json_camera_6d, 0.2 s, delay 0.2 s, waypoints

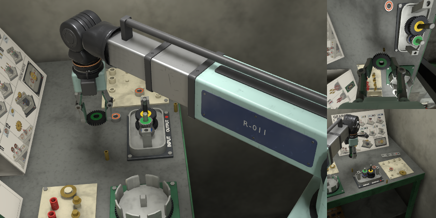R -160 13 1273, 5 78 62, 100 -7 1, 46. Base. Camera 934, -5 -78 -62
{"arm": {"position": [-0.160, 0.013, 1.273], "rotation": [-0.055, -0.620, 0.783, 0.997, -0.075, 0.011], "gripper": 0.046}, "base": [0.000, 0.000, 0.000]}

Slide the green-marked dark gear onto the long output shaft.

{"arm": {"position": [-0.079, -0.042, 1.309], "rotation": [-0.056, -0.619, 0.783, 0.997, -0.075, 0.011], "gripper": 0.036}, "base": [0.000, 0.000, 0.000]}
